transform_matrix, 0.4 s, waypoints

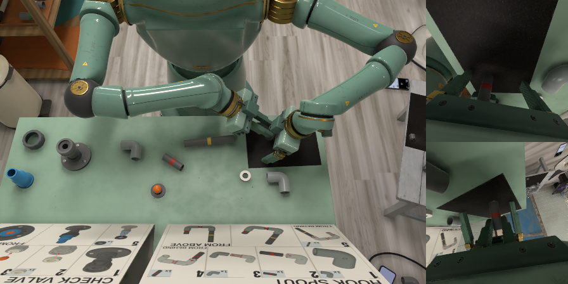R 485 199 50, 20 78 -60, -97 26 1, 19. L 507 210 16, -10 -36 -93, 96 -28 0, 105. Base. Camera 893 80 867, -41 -3 -91, -1 100 -3
right matrix: -0.159 -0.966 0.203 0.485 -0.576 0.258 0.775 0.199 -0.802 0.006 -0.598 0.050; gripper: 0.019
left matrix: 0.258 0.960 -0.105 0.507 0.891 -0.279 -0.360 0.210 -0.374 0.000 -0.927 0.016; gripper: 0.105
base: 0.000 0.000 0.000

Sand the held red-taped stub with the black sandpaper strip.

right matrix: -0.144 -0.965 0.217 0.522 -0.587 0.260 0.767 0.189 -0.797 -0.017 -0.604 0.047; gripper: 0.000
left matrix: 0.257 0.960 -0.110 0.507 0.891 -0.279 -0.358 0.210 -0.374 -0.006 -0.927 0.013
